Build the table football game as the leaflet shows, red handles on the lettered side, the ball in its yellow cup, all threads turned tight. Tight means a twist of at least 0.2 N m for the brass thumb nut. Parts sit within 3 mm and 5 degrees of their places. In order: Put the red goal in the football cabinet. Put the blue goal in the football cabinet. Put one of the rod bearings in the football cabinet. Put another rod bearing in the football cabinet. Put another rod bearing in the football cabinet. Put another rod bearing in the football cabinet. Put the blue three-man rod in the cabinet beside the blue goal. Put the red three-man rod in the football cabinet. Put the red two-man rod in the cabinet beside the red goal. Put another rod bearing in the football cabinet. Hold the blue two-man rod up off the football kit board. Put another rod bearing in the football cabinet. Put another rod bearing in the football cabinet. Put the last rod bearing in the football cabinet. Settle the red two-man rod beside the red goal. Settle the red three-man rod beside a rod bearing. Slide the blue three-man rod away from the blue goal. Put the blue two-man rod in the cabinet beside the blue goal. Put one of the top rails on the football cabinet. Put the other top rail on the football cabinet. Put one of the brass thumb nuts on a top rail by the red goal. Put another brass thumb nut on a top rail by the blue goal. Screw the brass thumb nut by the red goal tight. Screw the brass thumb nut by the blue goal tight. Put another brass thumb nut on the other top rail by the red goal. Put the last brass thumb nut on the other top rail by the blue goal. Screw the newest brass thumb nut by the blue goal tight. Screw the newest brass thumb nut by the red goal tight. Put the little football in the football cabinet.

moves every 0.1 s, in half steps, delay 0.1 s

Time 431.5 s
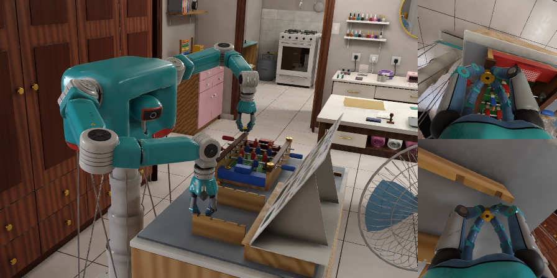C520 R499661530500600500423500564019t500484623i515500622m500517624r483500624e433604502 L543645684501600501579499561019t500515622i516500622m500484623r484500622e518577750

R506482541500444500500 Li479497488m501522487r521497488
R504484542500444500500 Li479497488m501522487r521497488
R506484541500444500500m499482491 Li479497488m501522487r521497488
R506484541500444500500m499482491 Li479497488m501522487r521497488
R504484539500444500500m499482491 Li479497488m501522487r521497488
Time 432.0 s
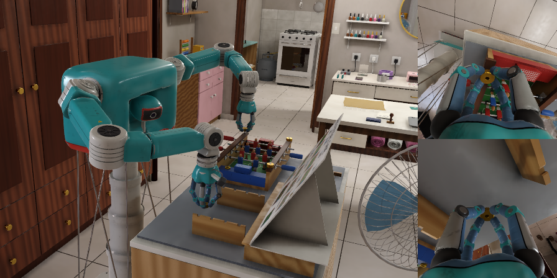C520 R501657540500600500402500522019t500484623i515500622m500517624r483500624e438602504 L543645684501600501579499561019t500515622i516500622m500484623r484500622e518577750

R503486540500444500500m498482491 Li479497488m501522487r521497488
R506484541500444500500m498481491 Li479497488m501522487r521497488
R506484541500444500500m498481491 Li479497488m501522487r521497488
R506484541500444500500m498482491 Li479497488m501522487r521497488
R506484541502444499500m498482490 Li479497488m501522487r521497488
